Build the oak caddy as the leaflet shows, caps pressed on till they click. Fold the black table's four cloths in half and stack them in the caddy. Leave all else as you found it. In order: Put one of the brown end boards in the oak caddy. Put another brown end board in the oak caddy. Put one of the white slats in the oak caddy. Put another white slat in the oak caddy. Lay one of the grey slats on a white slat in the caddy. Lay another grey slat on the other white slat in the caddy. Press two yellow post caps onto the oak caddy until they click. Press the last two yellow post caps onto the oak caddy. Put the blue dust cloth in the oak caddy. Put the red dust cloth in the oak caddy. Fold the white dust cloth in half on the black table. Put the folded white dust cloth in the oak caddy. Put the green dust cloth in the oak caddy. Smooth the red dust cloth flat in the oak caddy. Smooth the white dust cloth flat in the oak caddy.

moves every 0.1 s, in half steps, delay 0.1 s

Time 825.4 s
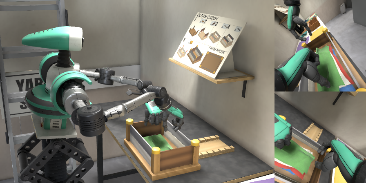C520 R541665590492599506592505539031t515524624i523569625m506570625r490540566l478539560e461624519 L521679624500600490450508586037t515513623i520464572m506457574r490460566l478461561e456643713

L510462522504480500500
L511464524504480500500
L511462524504480500500
L510464522506480499500
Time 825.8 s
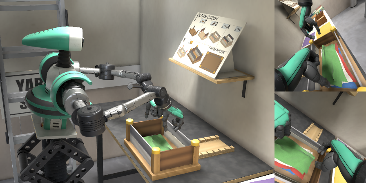C520 R541665590492599506592505539031t515524624i523569625m506570625r490540566l479539560e461625519 L524670629501600494438506578037t515513623i520464572m506457574r490460566l478461561e457636716

L508468518506482499500
L507474517503486498500
L505482513502490499500
L502488508502494499500
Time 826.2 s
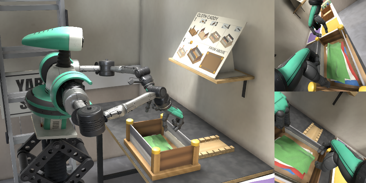C520 R541665590492599506592505539031t515524624i523569625m506570625r490540566l478539560e461625519 L525664633503600497429504570037t515513623i520464572m506457574r490460566l478461561e457631718

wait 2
L500500500
hold
R500498500t500497500i500503500m500503500 Lt501485503i500506510l500500499
R500494500t500491500i500509500m500509500 L498494508501496502500t503458493i500507531
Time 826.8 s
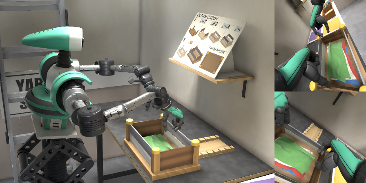C520 R541665590492599506592505539031t515524624i523570625m506570625r490540566l479539560e461625519 L526663634503600498427504569036t515512623i520465572m506457574r490460566l478461561e457630718

R501488497t500486500i500514500m500514500 L494488515501494502500t505446469i499494546
R502482495498500501500t500483500i500517500m500517500 L491478525501492502500t505458457i498482539
R501478493t500482500i500517500m500517500 L486472533501490502500i497479522
R502474492497500502500t500482500i500517500m500517500 L484468541502486503500t500479471i496475525e486478528
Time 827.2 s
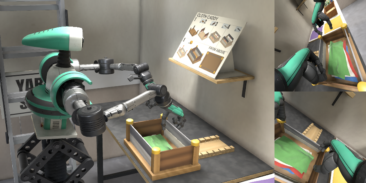C520 R541662589492599506592506539063t515508624i523586626m506586625r490540566l478539560e461624519 L524660638502600499424502565000t521477611i522479598m506457574r490460566l478461560e456629720

R503470489t501483499i500516499m500517500 L483468544502486503500t499481473i495475526e484476529
R504472486497498502500 L483472548502484503500t499480474e480480534
R505474481i500505499 L483476551500484504500t499481472i494475526
R504476479497500502500 L484480553501482506500t498482473
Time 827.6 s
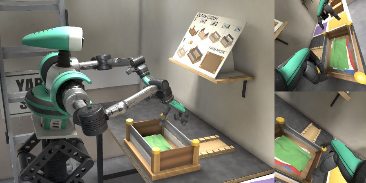C520 R542656586490599503591508540096t515489623i524605625m506605625r490540566l479539560e462624519 L520654648500600500417500556000t522476610i524479597m506457574r490460566l478461560e452625727

R506478478497500502500t500499500 L482484554503482505500t498482475i494474526
R505482476497500504500 L482486554502482503500
R504482475497500504500 L482486554502482503500t498483476i494473527
R506482474495500503500 L482488554503482505500t498484475i494473527
